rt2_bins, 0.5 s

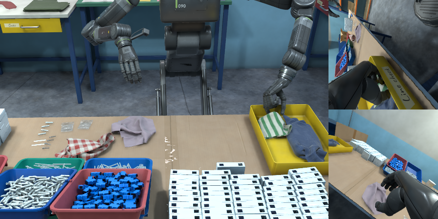R 465 -248 163, 31 22 -93, 93 12 34, 44, tips 14 18 124, 21 76 125, 4 76 125, -13 77 121, -28 79 109. L 561 308 41, 53 17 -83, 1 98 21, 18, tips 15 -24 124, 15 -70 126, 6 -44 75, -10 -40 66, -22 -39 60. Base. Camera 1726 -180 808, -85 3 -53, 4 100 -1

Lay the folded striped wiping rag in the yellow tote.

0 128 128 128 128 128 128 139 128 128 128 128 128 128 128 128 128 128 128 128 128 128 128 134 128 123 127 127 128 207 128 128 128 128 128 128 128 128 128 128 128 128 128 128 128 128 128 128
